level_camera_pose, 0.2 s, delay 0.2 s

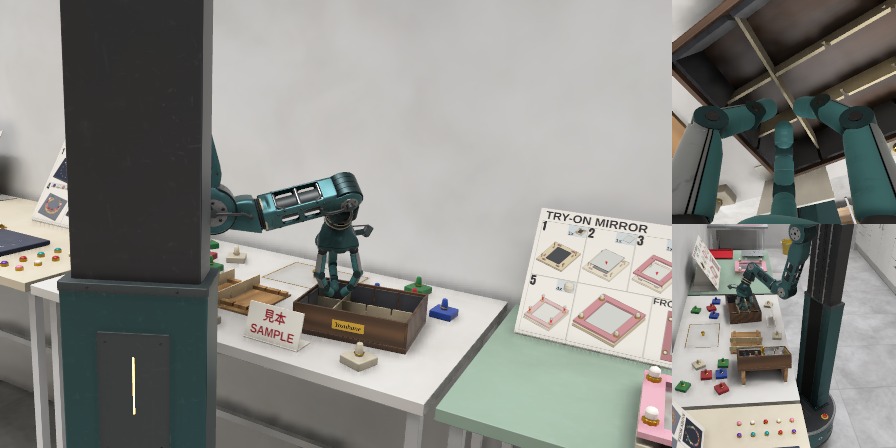R 27 460 1325, 4 100 0, 17 -1 -98, 17, tips 0 -17 152, 16 9 152, -13 8 152. Base. Camera 538, 1 23 97, 100 -6 0
R507615581504600500517499402017t500500500i500500500m500500500 B500500500

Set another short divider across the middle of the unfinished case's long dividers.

R495610587503600499515499401022t500498500i500500501m496502501
